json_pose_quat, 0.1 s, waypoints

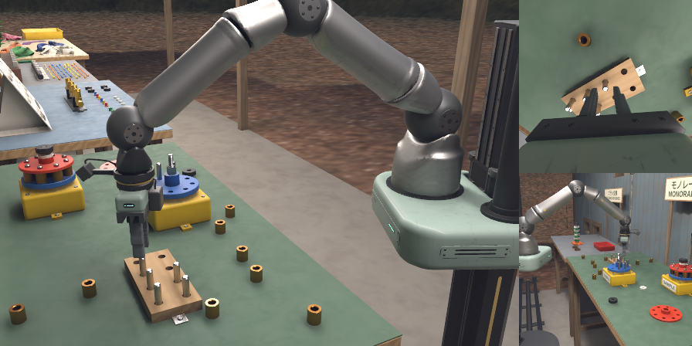R 630 200 81, 0 0 -100, 0 -100 0, 29. Base. Camera 434 1013 527, -3 -94 -35, -100 3 0
{"arm": {"position": [0.630, 0.200, 0.081], "rotation": [0.000, -1.000, 0.002, -0.002], "gripper": 0.029}, "base": [0.000, 0.000, 0.000]}

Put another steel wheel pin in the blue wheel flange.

{"arm": {"position": [0.630, 0.200, 0.074], "rotation": [0.001, -1.000, 0.006, -0.002]}}
